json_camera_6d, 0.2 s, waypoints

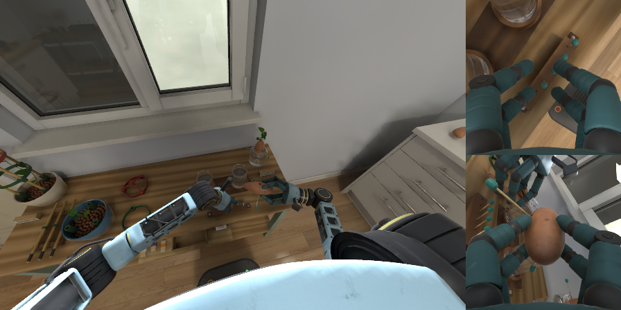R 129 141 638, -98 -15 12, 9 -92 -39, 24, tips 19 -20 131, 19 21 130, -19 22 130, -19 -20 130. L -26 193 670, 29 32 90, 74 53 -42, 21, tips 18 18 131, 19 -18 131, -19 -18 131, -19 18 131. Base. Camera 767, 0 -62 -78
{"right": {"position": [0.129, 0.141, 0.638], "rotation": [-0.172, 0.370, -0.913, 0.091, -0.917, -0.388], "gripper": 0.024, "thumb": [0.019, -0.020, 0.131], "index": [0.019, 0.021, 0.130], "middle": [-0.019, 0.022, 0.130], "ring": [-0.019, -0.020, 0.130]}, "left": {"position": [-0.026, 0.193, 0.670], "rotation": [0.608, -0.790, 0.079, 0.738, 0.526, -0.423], "gripper": 0.021, "thumb": [0.018, 0.018, 0.131], "index": [0.019, -0.018, 0.131], "middle": [-0.019, -0.018, 0.131], "ring": [-0.019, 0.018, 0.131]}, "base": [0.000, 0.000, 0.000]}

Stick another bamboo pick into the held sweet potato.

{"right": {"position": [0.140, 0.139, 0.639], "rotation": [-0.179, 0.566, -0.805, 0.048, -0.812, -0.581], "gripper": 0.009, "thumb": [0.018, 0.004, 0.120], "index": [0.022, -0.018, 0.106], "middle": [-0.016, -0.017, 0.107], "ring": [-0.016, 0.017, 0.108]}, "left": {"position": [-0.023, 0.202, 0.683], "rotation": [0.607, -0.791, 0.068, 0.739, 0.532, -0.414], "gripper": 0.021, "thumb": [0.018, 0.019, 0.131], "index": [0.019, -0.019, 0.131], "middle": [-0.019, -0.018, 0.131], "ring": [-0.019, 0.018, 0.131]}, "base": [0.000, 0.000, 0.000]}
